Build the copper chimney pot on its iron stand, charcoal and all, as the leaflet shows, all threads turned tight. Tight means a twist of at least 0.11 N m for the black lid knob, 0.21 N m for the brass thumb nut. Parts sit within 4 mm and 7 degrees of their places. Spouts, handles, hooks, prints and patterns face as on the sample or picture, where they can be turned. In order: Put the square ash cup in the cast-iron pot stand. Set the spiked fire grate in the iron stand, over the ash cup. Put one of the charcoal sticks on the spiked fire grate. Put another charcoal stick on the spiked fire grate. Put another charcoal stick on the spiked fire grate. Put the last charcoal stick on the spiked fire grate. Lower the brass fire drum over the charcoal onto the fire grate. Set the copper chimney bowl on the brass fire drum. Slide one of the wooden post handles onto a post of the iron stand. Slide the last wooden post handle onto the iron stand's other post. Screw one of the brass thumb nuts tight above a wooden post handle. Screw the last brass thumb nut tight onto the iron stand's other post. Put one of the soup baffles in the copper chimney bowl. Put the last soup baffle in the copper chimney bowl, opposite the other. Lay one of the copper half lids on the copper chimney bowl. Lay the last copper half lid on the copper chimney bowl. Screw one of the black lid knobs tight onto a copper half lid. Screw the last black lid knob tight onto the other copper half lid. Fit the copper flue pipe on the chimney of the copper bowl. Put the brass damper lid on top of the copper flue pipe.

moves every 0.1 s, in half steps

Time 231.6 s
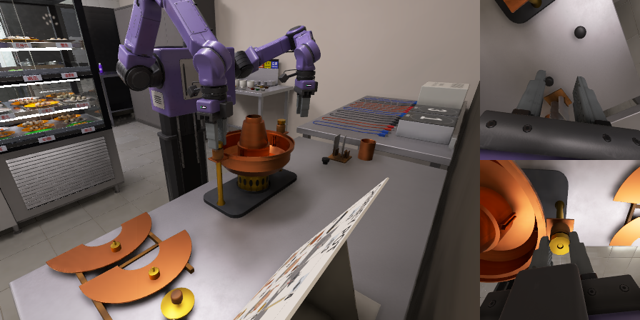C525 R483565410500600500448500415027e440459461 L559564487500600500492500600040e568494569

hold
hold
R500500498498502500513
hold
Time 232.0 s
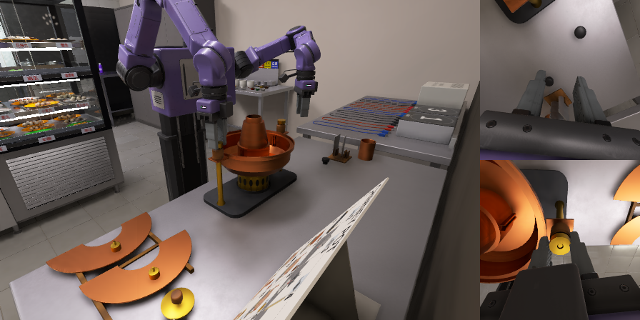C525 R483565410500600500447500415041e440459461 L559564486500600500492500600040e568494569

R500500500500502500500
hold
R498496502 L502500502500498500473
R496476498 L511502509500492500500
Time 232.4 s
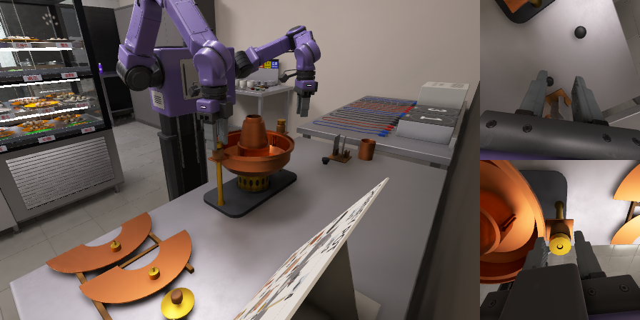C525 R483565410500600500446500416040e440459461 L559564486500600500492500600021e568494569

R488456495500504500500 L524506518500486500500
R465450485500516500500 L543514533500474500500
R438456475500528500500 L560518541500466500500
R415476467500540500500 L572522546500458500500
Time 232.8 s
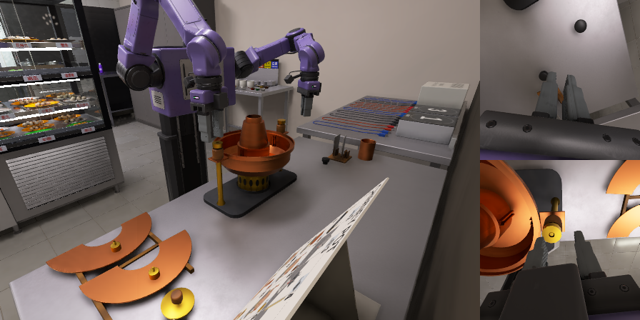C525 R478558408500600500441500419040e436456463 L565565490500600500480500598013e568496573

R407494462500544500500 L576524548500456500500
R404512458500546500500 L580526548500454498500
R404522458500546500500 L580524548500454498500
R404528460500548500500 L580524550500454498500
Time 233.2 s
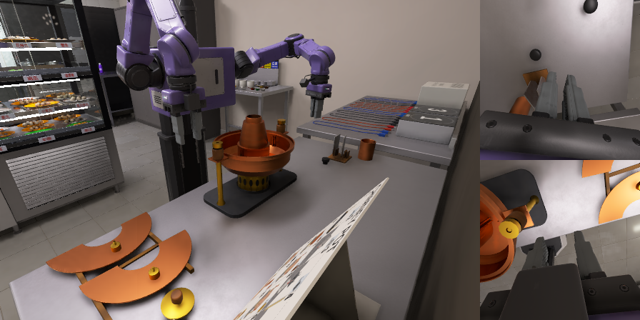C525 R463558402501600500423501437040e431455462 L578569498500600499457500590013e567502581

R407528462500546502500 L578524550500454500500
R419526469500538502500 L578524550500456500500
R438520473498530502500 L574524546502458500500
R462512483 L563520539502464498500
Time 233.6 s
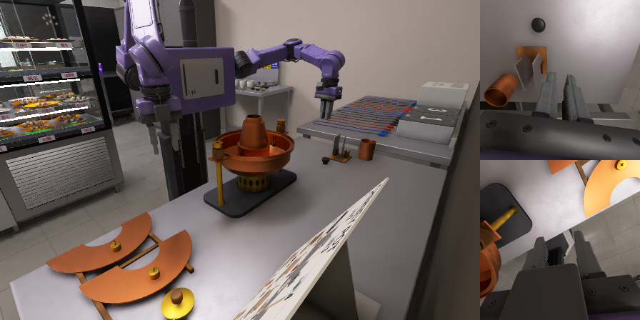C525 R449563396500600501410501456040e429455458 L591573506500600499435500576013e567506586

L549516530502472498500
R494502499500502500500 L530510520500482498500
hold
hold
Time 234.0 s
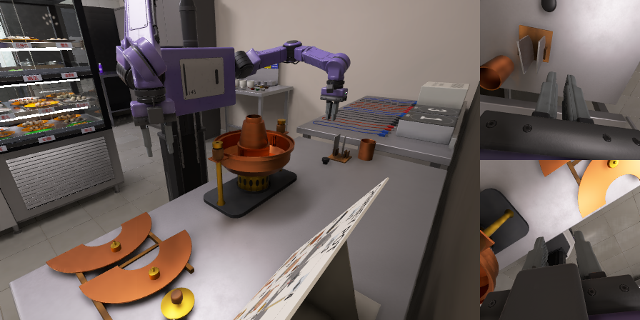C525 R447563395500600500409500459040e429455457 L597575510500600500426501567013e566508587

hold
hold
B504500500
B515500500
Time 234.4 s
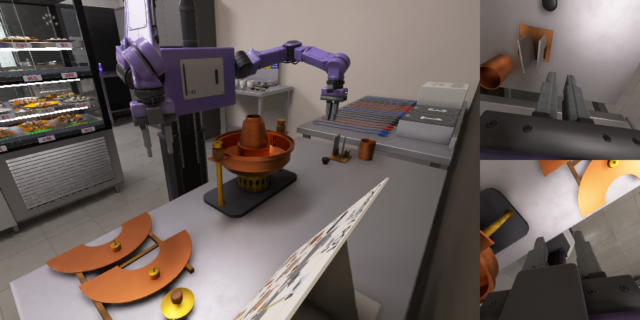C525 R447563395500600500409500459040e429455457 L597575510501600500426501567013e567508587

B526500500
B528500500
B518500500
hold
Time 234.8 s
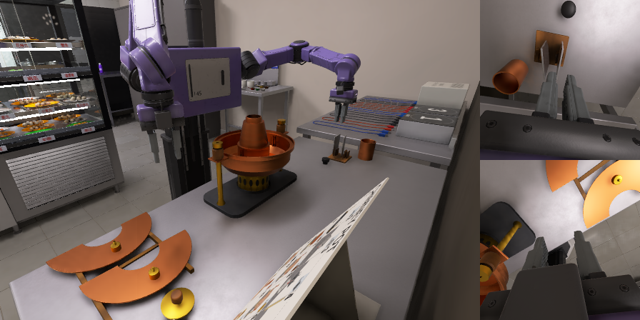C525 R454564386500600501409500459040e435455450 L605576501500600500426500567013e573508580

hold
R491492511
hold
hold
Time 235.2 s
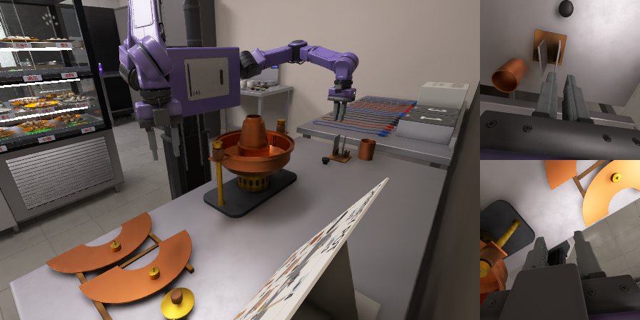C525 R453563388500600500409500459040e435455450 L603575503501600499426501567013e573508580

hold
hold
hold
L498512502
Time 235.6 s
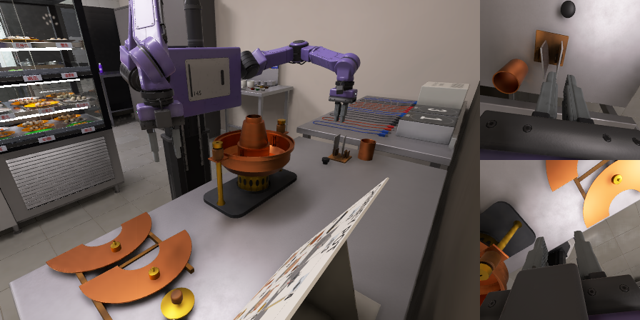C525 R453563388500600500409500459040e435455450 L603575502501600500426501567013e573508580

L500528498
L500542498
L500544498
L498544500
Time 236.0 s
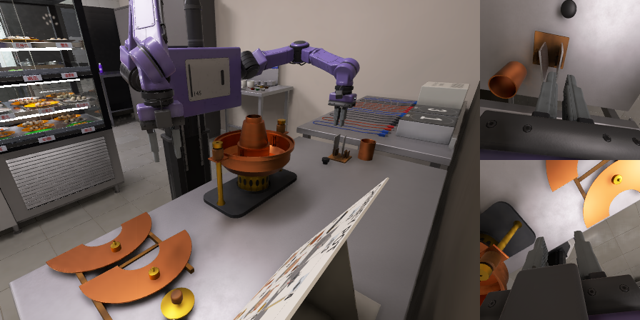C525 R454564387500600500409500459040e435455450 L604581502501600500426501567013e573509579

L498544500
L500544500
L500544500
L500544500
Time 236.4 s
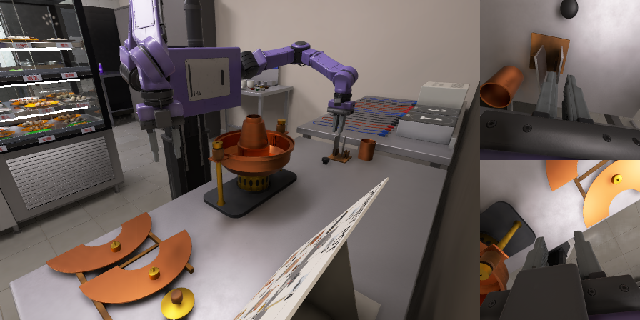C525 R453563388500600500409500459040e435455450 L603588502500600500426500567013e574510578

L500544500
L500536500
L500528500
L500516500
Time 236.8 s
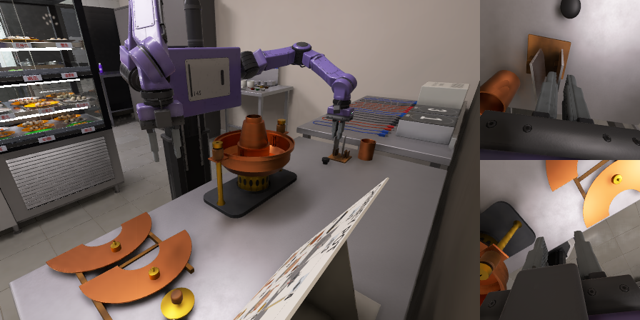C525 R453563388500600500409500459040e435455450 L603594502501600500426501567013e575511576

hold
hold
hold
L500500500500500502487
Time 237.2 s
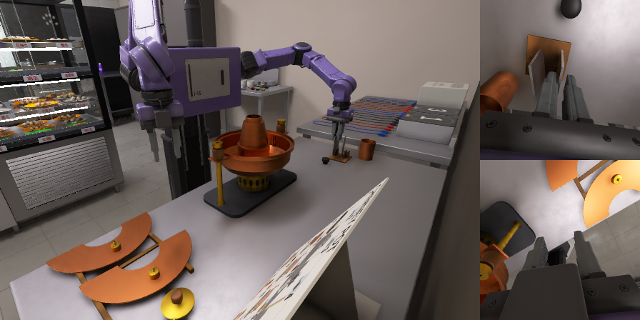C525 R453563388500600500409500459040e435455450 L603595502501600500426501567013e575511576

hold
hold
hold
L498488502
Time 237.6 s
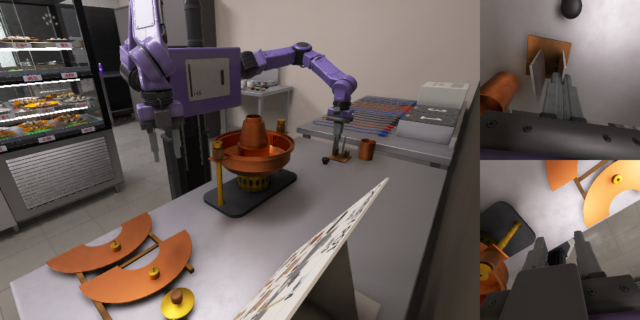C525 R453563388500600500409500459040e435455450 L604595502500600500426500567003e575511575

L498464502
L498430500
L498396500
L494372497
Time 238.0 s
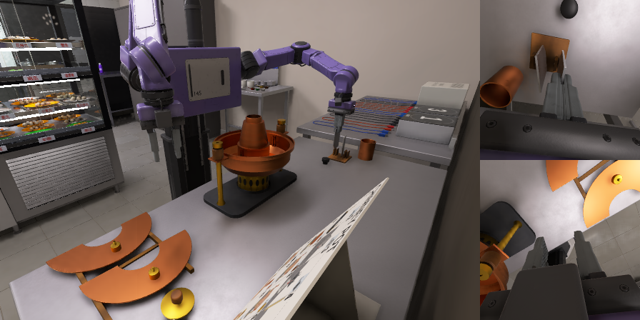C525 R454563388500600500409500459040e435455450 L603584502500600499426500567003e574509578

L487362491
L468372477
L440394457
L415416439
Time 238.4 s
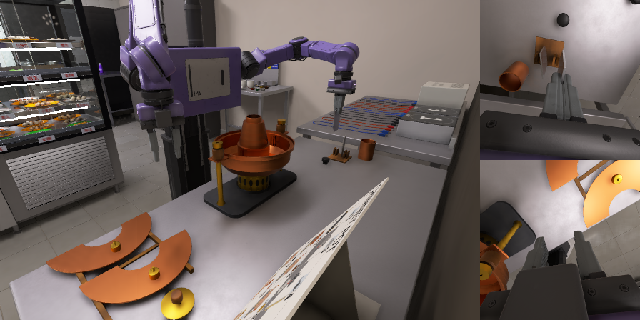C525 R454563388500600500409500459040e435455450 L598565498500600500426500567003e572504579

L400432426
L393442423500502500500
L391446421
L391446421
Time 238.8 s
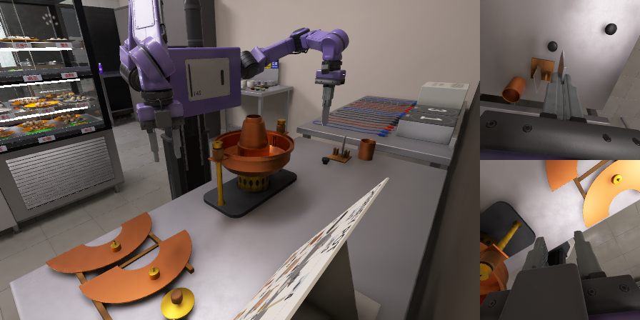C525 R453563388500600500409500459040e435455450 L581555486500600500426500568003e573496571

L391446421
L391446419
L389446419
L389446419
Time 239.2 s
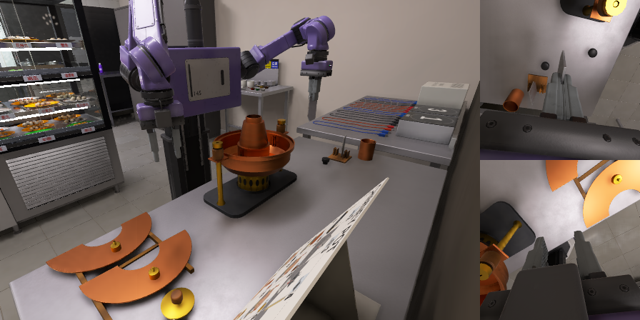C525 R453563388500600500409500459040e435455450 L563546473500600500426500568003e571487558

L389446419498502500500
L391446419
L391446419
L391446419
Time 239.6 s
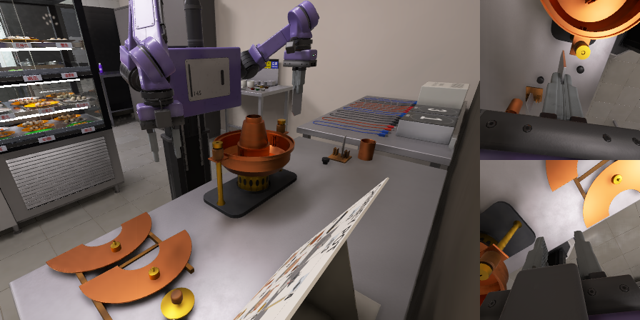C525 R453563388500600500409500459040e435455450 L546537460501600500427500568003e567479544

L389446419
L389450419500502502500
L389454417
L387464415
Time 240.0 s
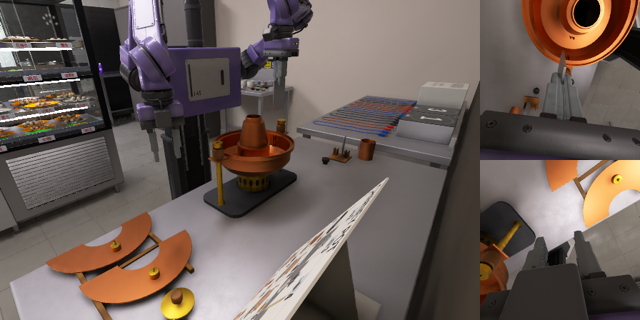C525 R453563388500600500409500459040e435455450 L528530448501600501428500569003e558474528

L384474413
L382484413
L382490413
L385502415498502500500
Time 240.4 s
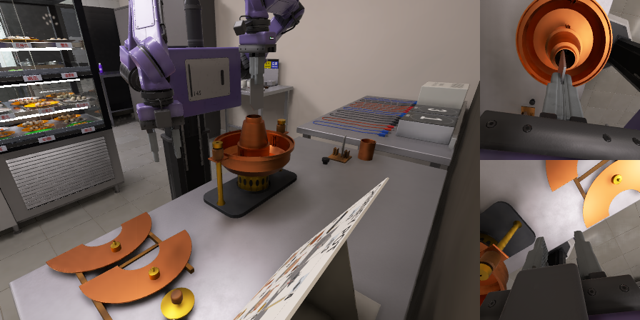C525 R453563388500600500409500459040e435455450 L509527434500600501428499569003e545473512

L387516415
L406546430
L438582451
L468602475
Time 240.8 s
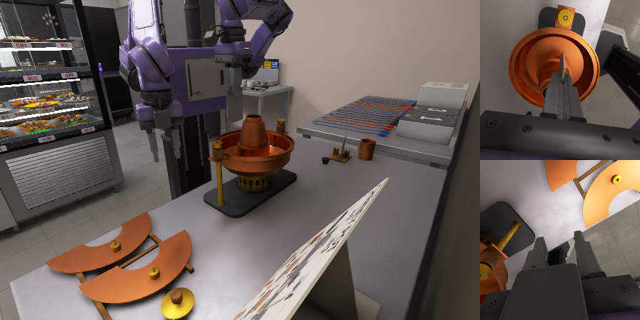C525 R453564387500600500409500459040e435455450 L494535424501600501428500570003e533477499

L491598491
L500572498
L502540500
hold
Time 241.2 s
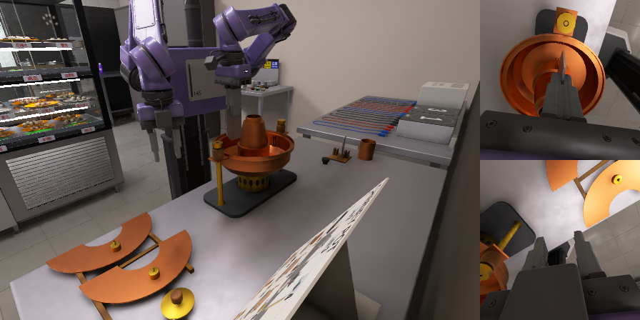C525 R454563388500600500409500459040e435455450 L494546423500600500428500570003e535483495

hold
hold
hold
L504516500498500500500
L504534498
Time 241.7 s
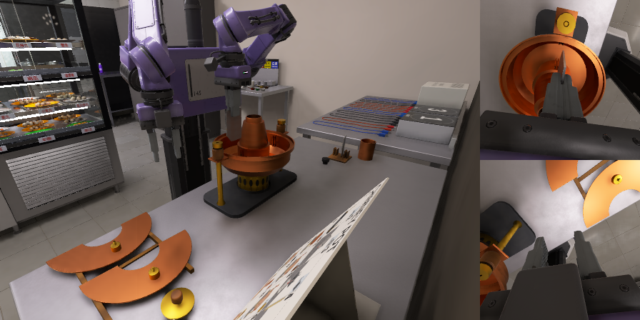C525 R453563388500600500409500459040e435455450 L494547423500600500428500570003e536483495

L504546498
L502546498
L502538500
L500532500
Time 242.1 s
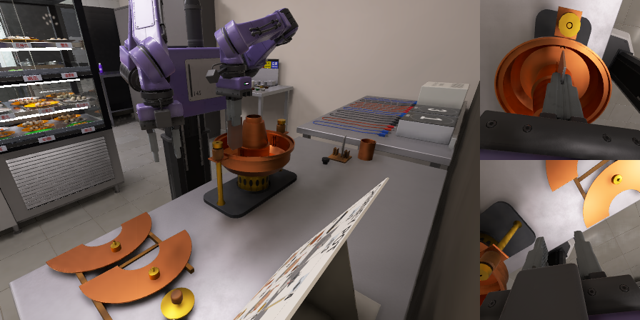C525 R453564387500600500409500459040e435455450 L495554422500600499428501570003e537487494

L500534502
L500540500
L500548500
L500554500500500502500
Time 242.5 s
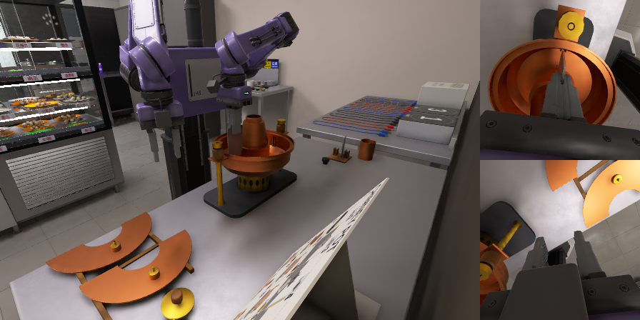C525 R453563388500600500409500459040e435455450 L495561423500600499428501570003e538490493

L500556500
L500554502
L500544500
L500532502
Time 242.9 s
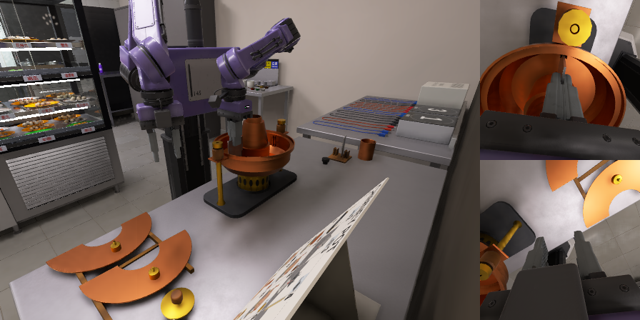C525 R453563388500600500409500459040e435455450 L495570423500600500428500570003e539494491

L500518500
hold
hold
hold
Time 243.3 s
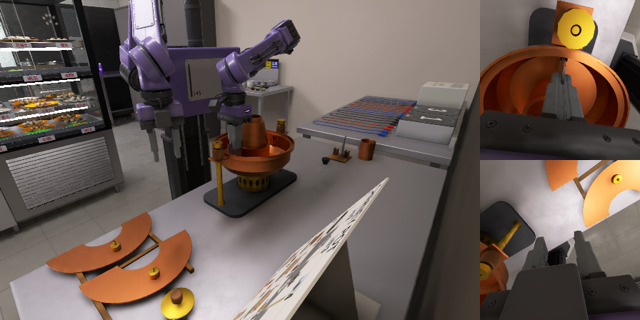C525 R453563388500600500409500459040e435455450 L495571423500600499428500570003e539495491

hold
L500504500500500500512
hold
hold
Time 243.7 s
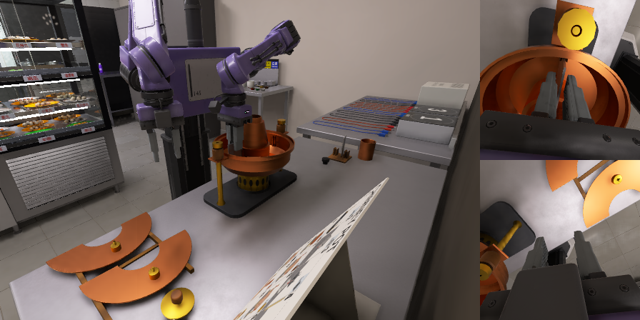C525 R453564388500600500409500459040e435455450 L495572422500600500428500570015e539495491

hold
L500484500
L500460500
L500426500
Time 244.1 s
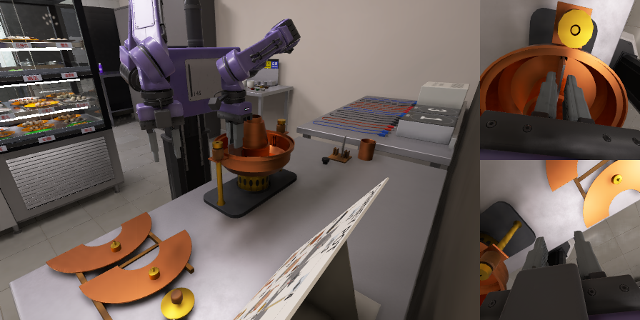C525 R453563387500600500409500459040e435455450 L495569422500600499428500570015e539494491

L500394502
L513380511e497438534
L536386525500498500500
L566412545500496500500
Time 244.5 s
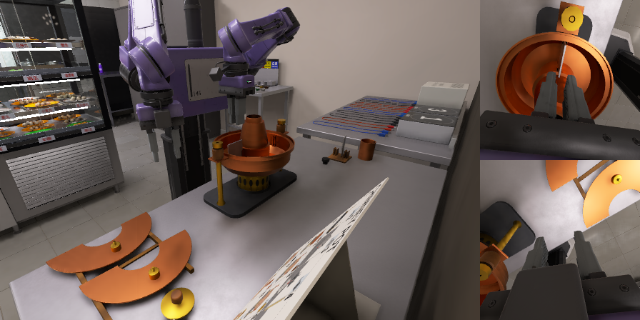C525 R453564387500600500409500459040e435455450 L498551424500600499428501569015e539485496

L593444562500494500500
L611474575500494500500
L619492580502494500500
L621504582502494500500
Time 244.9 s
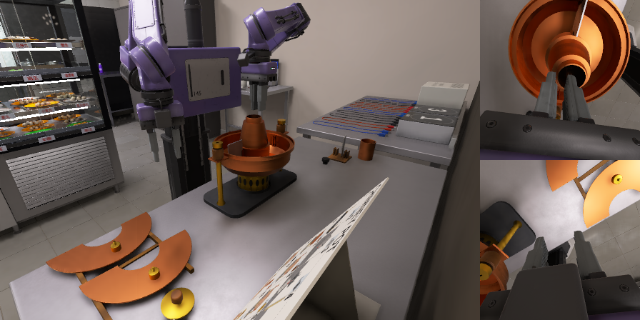C525 R454563388500600500409500459040e435455450 L515546436500600498426501567015e551480509

L621514580502492500500
L619526580502492500500
L619534578502492500500
L619540578502494500500
